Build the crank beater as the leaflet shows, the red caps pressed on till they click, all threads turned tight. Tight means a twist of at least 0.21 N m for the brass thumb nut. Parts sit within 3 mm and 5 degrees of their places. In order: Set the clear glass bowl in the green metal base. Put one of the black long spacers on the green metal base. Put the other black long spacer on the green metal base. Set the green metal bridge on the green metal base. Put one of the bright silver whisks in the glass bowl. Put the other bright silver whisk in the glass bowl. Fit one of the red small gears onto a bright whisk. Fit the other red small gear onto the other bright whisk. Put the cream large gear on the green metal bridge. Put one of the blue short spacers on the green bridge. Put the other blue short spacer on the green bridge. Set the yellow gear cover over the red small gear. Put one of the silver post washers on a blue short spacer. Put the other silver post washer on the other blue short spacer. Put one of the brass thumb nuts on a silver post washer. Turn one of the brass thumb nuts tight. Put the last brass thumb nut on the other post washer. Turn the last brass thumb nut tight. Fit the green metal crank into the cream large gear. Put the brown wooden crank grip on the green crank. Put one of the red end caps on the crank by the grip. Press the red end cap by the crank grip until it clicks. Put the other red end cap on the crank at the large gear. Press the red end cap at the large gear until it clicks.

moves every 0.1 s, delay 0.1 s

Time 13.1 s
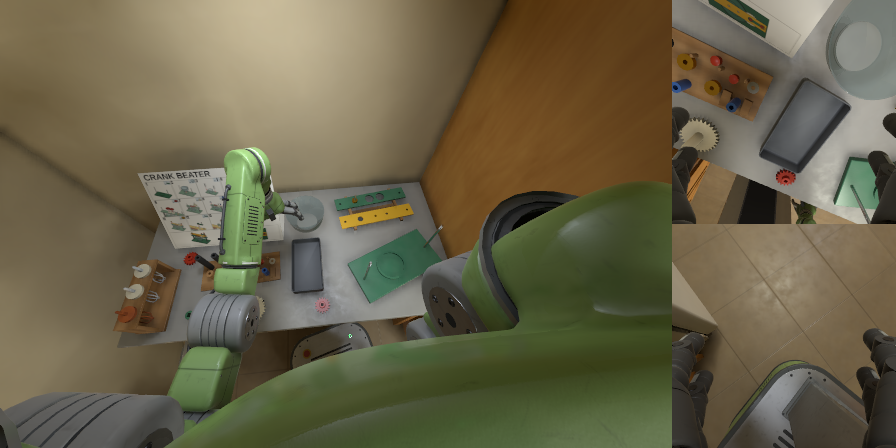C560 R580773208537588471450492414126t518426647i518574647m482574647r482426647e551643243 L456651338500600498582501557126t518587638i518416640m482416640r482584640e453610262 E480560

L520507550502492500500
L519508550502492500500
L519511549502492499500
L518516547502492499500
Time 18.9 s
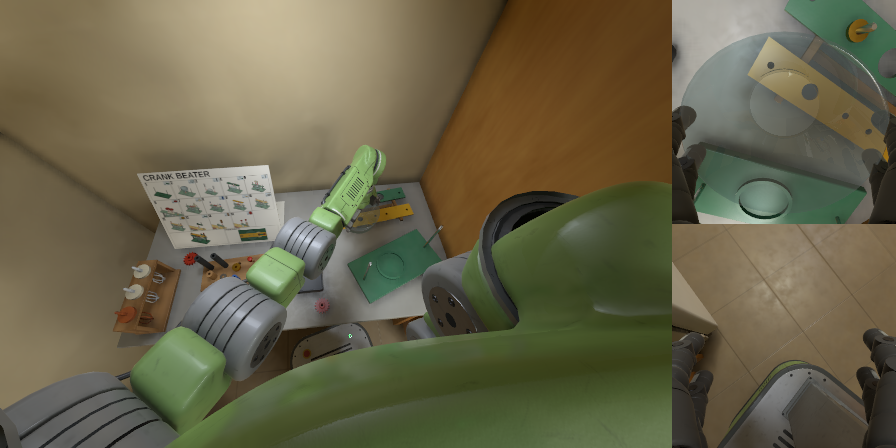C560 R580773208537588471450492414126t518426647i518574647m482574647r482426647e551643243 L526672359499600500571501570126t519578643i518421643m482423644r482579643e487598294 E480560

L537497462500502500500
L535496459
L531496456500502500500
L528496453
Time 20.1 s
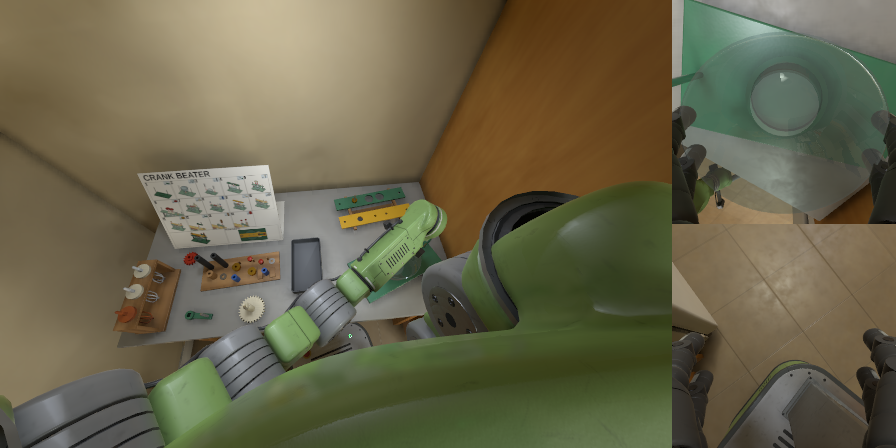C560 R580773208537588471450492414126t518426647i518574647m482574647r482426647e550643243 L554675318499600500575501567126t519578643i518421643m482423644r482579643e496616268 E480560

hold
hold
L498503502500500499500
L497506504
L497505503500500499500
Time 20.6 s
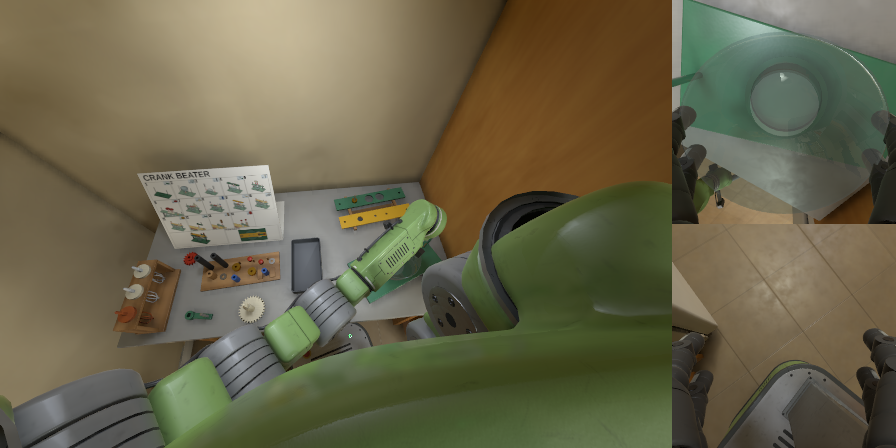C560 R580773208537588471450492414126t518426647i518574647m482574647r482426647e550643243 L554675319499600500575500567126t519578643i518421643m482423644r482579643e496616268 E480560

L499501501
L499502499
L499504499m501519506r501477507
L499505499
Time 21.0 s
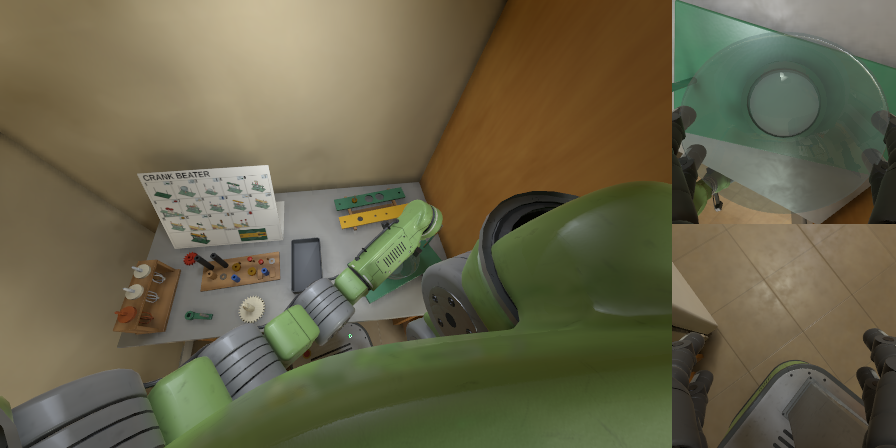C560 R580773208537588471450492414126t518426647i518574647m482574647r482426647e551643243 L553677320500600500575500567126t519578643i518421643m482423644r482579643e496617268 E480560

L500505499
hold
hold
hold
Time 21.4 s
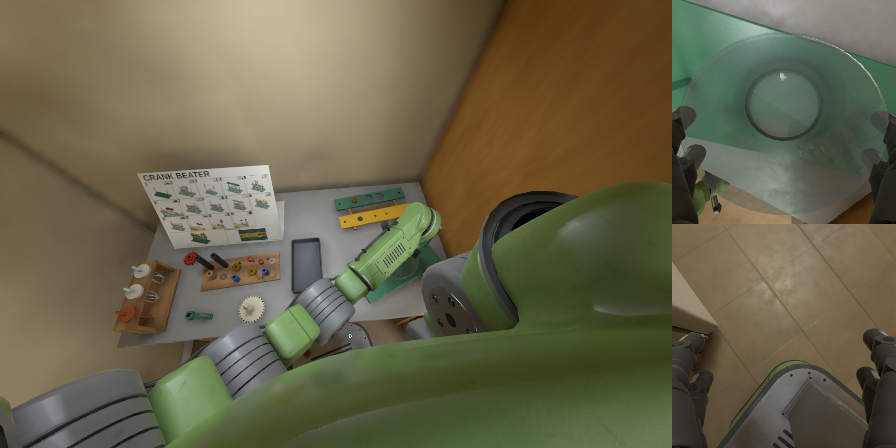C560 R580773208537588471450492414126t518426647i518574647m482574647r482426647e551643243 L553680320500600500575500567126t519578643i518421643m482423644r482578643e496617268 E480560

L499501500t500493503i500513505m500509504r500489505
Lt500499500i500500501m500500501r500500501
Lt500501500i500499500m500499500r500501500
Lt500501499i500500499m500500499r500500499
Lt500502499i500500499m500500499r500500499
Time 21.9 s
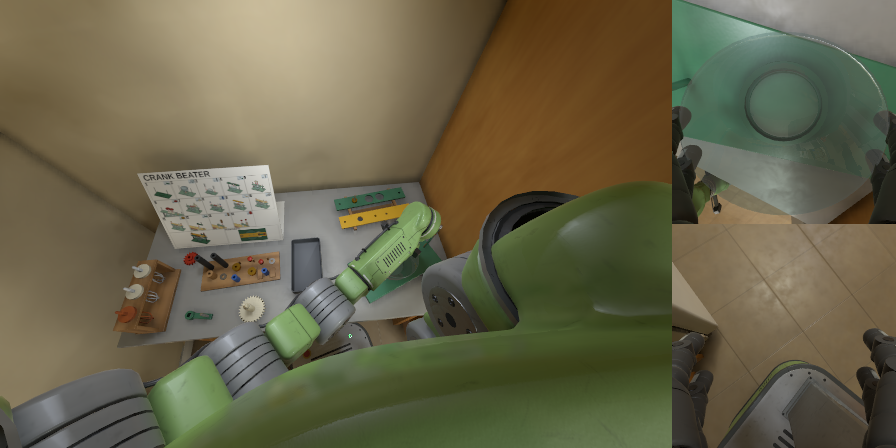C560 R580773208537588471450492414126t518426647i518574647m482574647r482426647e551643243 L553680320500600500575500567126t519581642i518418642m482419643r482582642e496617269 E480560

Lt500502498i500499498m500499498r500501498
Lt500506496i500494496m500494496r500505496
L499499499t500507496m500493496r500507496
Lt500504498i500496499m500495498r500505498
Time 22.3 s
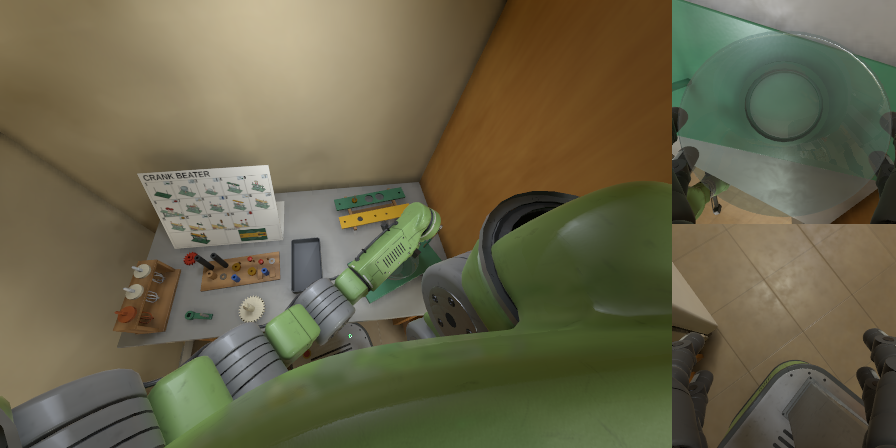C560 R580773208537588471450492414126t518426647i518574647m482574647r482426647e551643243 L553680320500600500575500567126t519585639i518415639m482416640r482584639e496617268 E480560

Li500499500
L499492500
L498480501m500499500
L496473508
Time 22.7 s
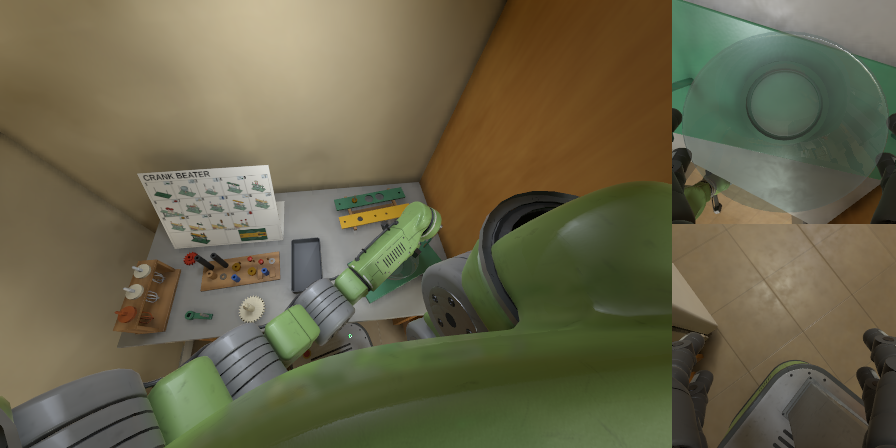C560 R580773208537588471450492414126t518426647i518574647m482574647r482426647e551643243 L553678320500600500575500566126t519588638i518413638m482413638r482588638e496617268 E480560

L492477517
L485485527500499500500i500499500
L476496534
L466502533500498500500
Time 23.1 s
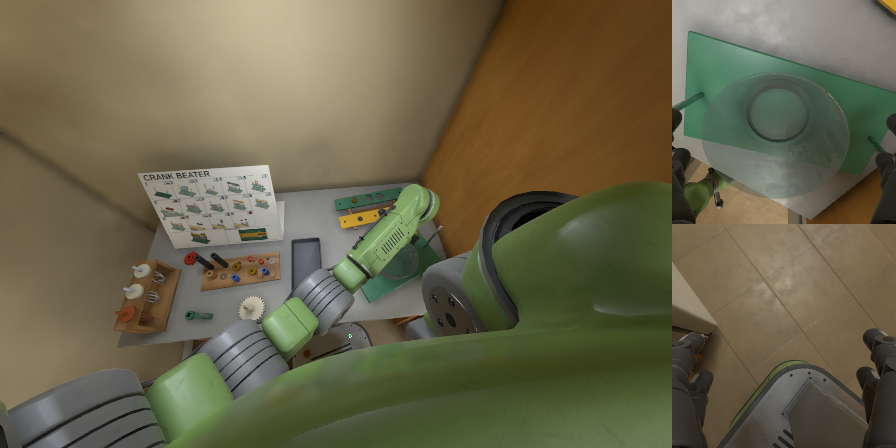C560 R580773208537588471450492414126t518426647i518574647m482574647r482426647e550643243 L549670328500600500574500567126t519588638i518412638m482412638r482588638e495613272 E480560

L455505524
L449506511500498500500t500496503i500508505m500508505r500494504
L446507498t500490507i500513508m500514508r500488508
L448507489500498500500t500490507i500514508m500514508r500488508
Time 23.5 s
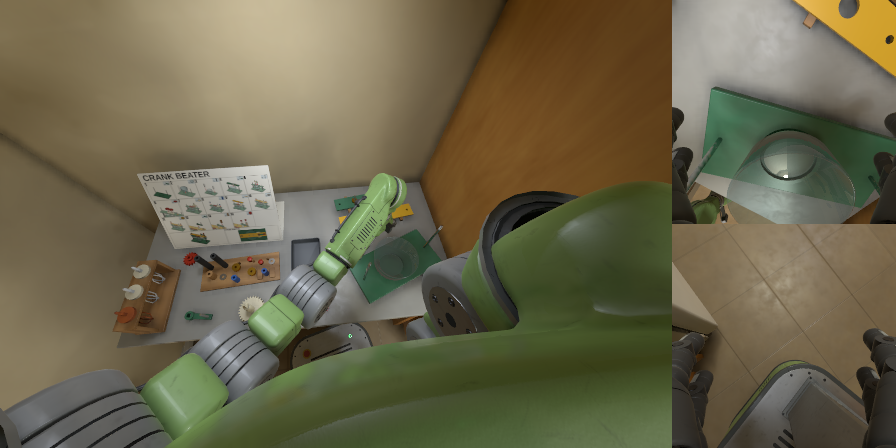C560 R580773208537588470450492414126t518426647i518574647m482574647r482426647e551643242 L531672336501600500573500569126t519585639i518416641m482416641r482585640e487616275 E480560

L450508483t500490505i500513504m500513504r500487505
L459511483500499501500t500492503i500513502m500512502r500486503
L472517486500499501500t500493502i500512500m500512500r500489501
L485517492t500495501i500512500m500512500r500488500
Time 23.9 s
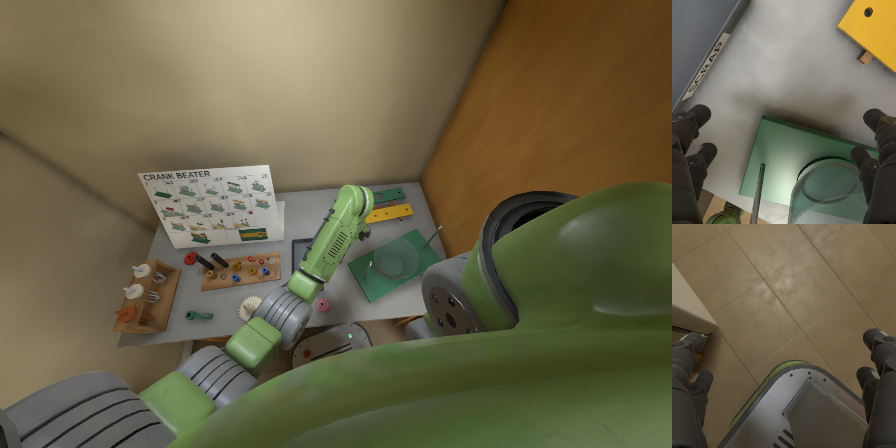C560 R580773208537588471450492414126t518426647i518574647m482574647r482426647e551643243 L513676331501600500571499570122t519572646i518434647m482433647r482568647e475625267 E480560

L493510496t500494500i500511500m500511500r500489500
Lt500491500i500512500m500512500r500489500
Lt500490500i500512500m500512500r500489500
L500500499t500490500i500511500m500511500r500489500
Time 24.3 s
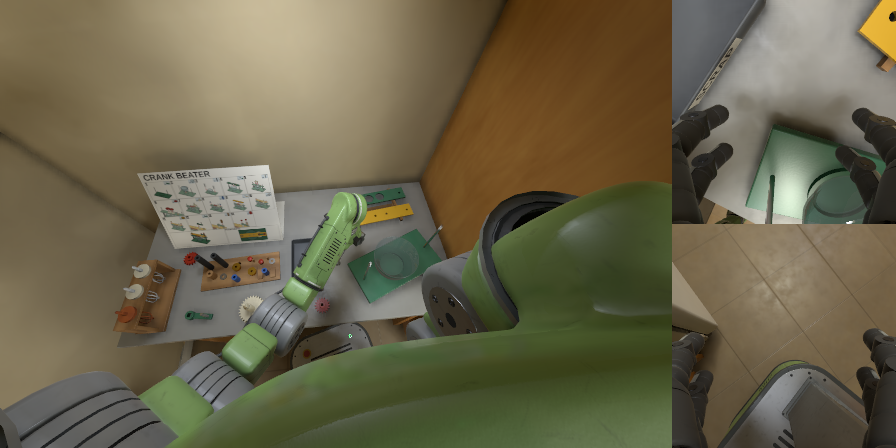C560 R580773208537588471450492414126t518426647i518574647m482574647r482426647e551643243 L510680329500600500571500570098t519562647i518448647m482448647r482554647e472628263 E480560

Lt500491500i500512500m500512500r500489500
Lt500491500i500512500m500512500r500489500 B495502500
Lt500490500i500512500m500512500r500488500 B484508501
Lt500490500i500512500m500512500r500488500 B471515502
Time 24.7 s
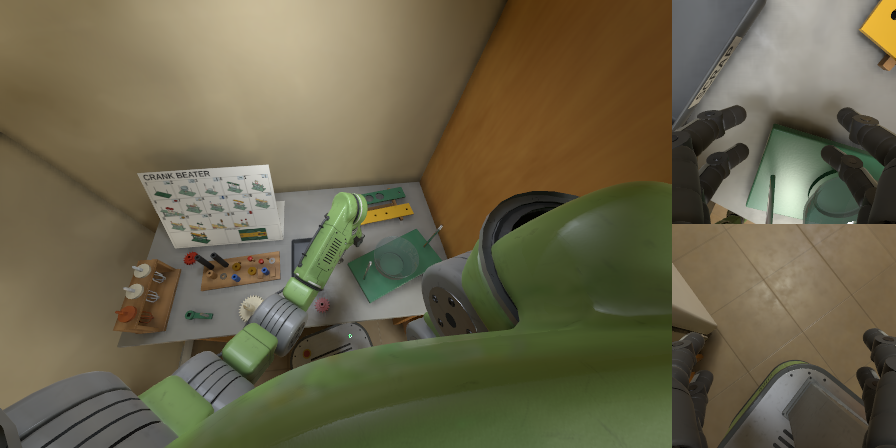C560 R580773207537588470450492414126t518426647i518574647m482574647r482426647e551643243 L511680329500600500571500570071t519550647i518463647m482463647r482540647e472628263 E480560

Lt500490500i500512500m500512500r500488500 B466518503
Lt500490500i500505500m500505500r500488500 B471514502
Lt500489500i500505500m500506500r500494500 B485507501
Lt500488500i500503500r500495500
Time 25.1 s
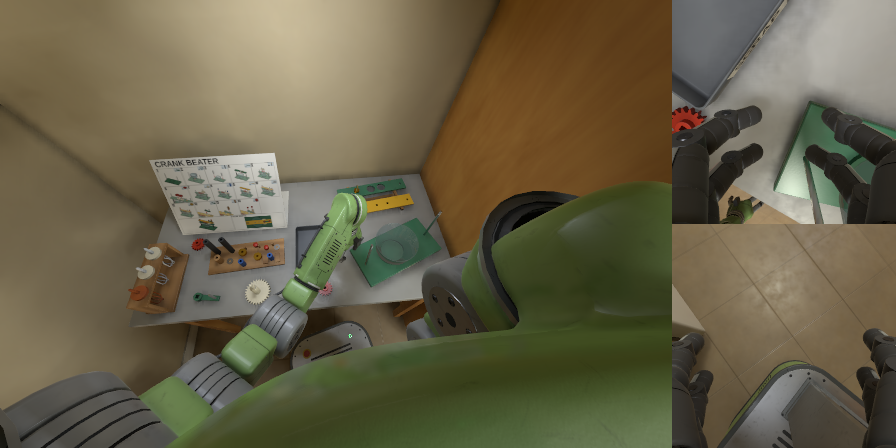C560 R581773210537588471450493414126t518426647i518574647m482574647r482426647e552643247 L511679330500600501571499570047t519537647i518474647m482474647r482526647e472629267 E480560

Lt500494499m500502499r500498499
Lt500495499i500509498m500508498r500491498
Lt500497500i500501500m500501500r500499500
Lt500497499i500503499m500503499r500497499
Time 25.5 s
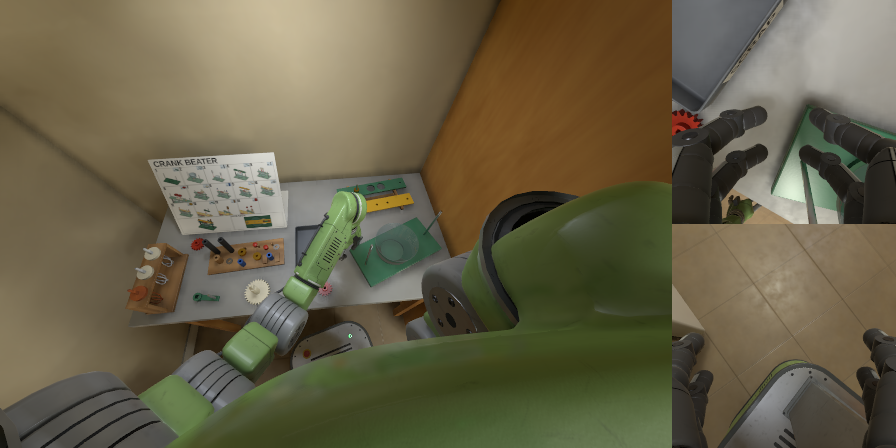C560 R580773207537588470450491414126t518426647i518574647m482574647r482426647e550643241 L510681328500600499571500570031t519527646i518480646m482480646r482520646e471628261 E480560

Lt500491498i500510497m500510497r500490497
Lt500497500i500497501m500497501r500503501
hold
Li500493502r500507502
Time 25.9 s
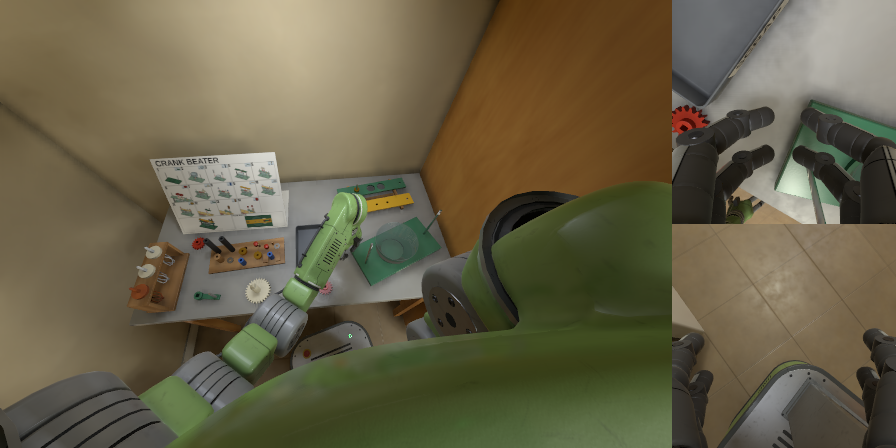C560 R580773209537588471450492414126t518426647i518574647m482574647r482426647e551643244 L511680330500600501571499570023t519521646i518482646m482482646r482518646e472628265 E480560

hold
L492499502
L478497500500499500500
L462495500500498500500
